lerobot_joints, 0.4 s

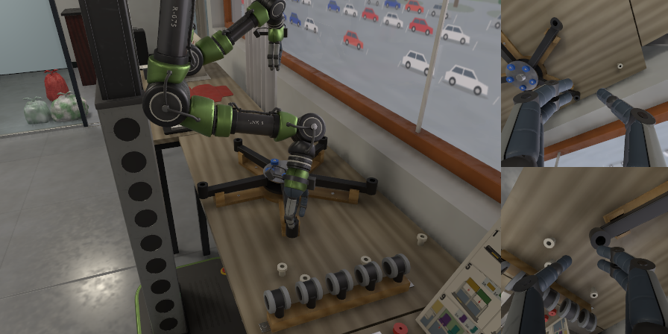R joints 11 -21 100 -33 -100 -60, 257 -312 128, 0 3 -100, 66 75 2, 37, tips 0 -28 145, 12 26 147, -12 26 146. L joints 4 -4 125 -30 -92 -138, 449 298 362, 0 0 -100, 58 81 0, 36, tips 0 27 145, 12 -25 146, -12 -26 146. Torso joints 797. Base. Camera -85 -1026 740, 26 83 -50, 95 -32 -3
{"right_j1.pos": 11.3, "right_j2.pos": -21.2, "right_j3.pos": 100.1, "right_j4.pos": -32.8, "right_j5.pos": -100.0, "right_j6.pos": -59.8, "right_grip.pos": 29, "right_thumb_x.pos": 0.0, "right_thumb_y.pos": -27.5, "right_thumb_z.pos": 145.1, "right_index_x.pos": 11.5, "right_index_y.pos": 26.2, "right_index_z.pos": 146.7, "right_middle_x.pos": -11.5, "right_middle_y.pos": 26.4, "right_middle_z.pos": 146.3, "left_j1.pos": 3.6, "left_j2.pos": -3.7, "left_j3.pos": 124.6, "left_j4.pos": -29.7, "left_j5.pos": -92.4, "left_j6.pos": -138.1, "left_grip.pos": 28, "left_thumb_x.pos": 0.0, "left_thumb_y.pos": 27.0, "left_thumb_z.pos": 145.1, "left_index_x.pos": 11.5, "left_index_y.pos": -25.5, "left_index_z.pos": 146.0, "left_middle_x.pos": -11.5, "left_middle_y.pos": -25.9, "left_middle_z.pos": 146.4, "t1.pos": 796.7, "forward.pos": 0.0, "left.pos": 0.0, "turn_left.pos": 0.0}

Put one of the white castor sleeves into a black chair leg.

{"right_j1.pos": 35.9, "right_j2.pos": -12.2, "right_j3.pos": 88.1, "right_j4.pos": -32.5, "right_j5.pos": -99.2, "right_j6.pos": -54.8, "right_grip.pos": 29, "right_thumb_x.pos": 0.0, "right_thumb_y.pos": -27.7, "right_thumb_z.pos": 145.1, "right_index_x.pos": 11.5, "right_index_y.pos": 27.1, "right_index_z.pos": 146.6, "right_middle_x.pos": -11.5, "right_middle_y.pos": 26.3, "right_middle_z.pos": 146.1, "left_j1.pos": 3.6, "left_j2.pos": -3.7, "left_j3.pos": 124.6, "left_j4.pos": -29.8, "left_j5.pos": -92.4, "left_j6.pos": -138.1, "left_grip.pos": 28, "left_thumb_x.pos": 0.0, "left_thumb_y.pos": 26.9, "left_thumb_z.pos": 145.2, "left_index_x.pos": 11.5, "left_index_y.pos": -25.8, "left_index_z.pos": 146.1, "left_middle_x.pos": -11.5, "left_middle_y.pos": -25.5, "left_middle_z.pos": 146.4, "t1.pos": 796.8, "forward.pos": 0.0, "left.pos": 0.0, "turn_left.pos": 0.0}
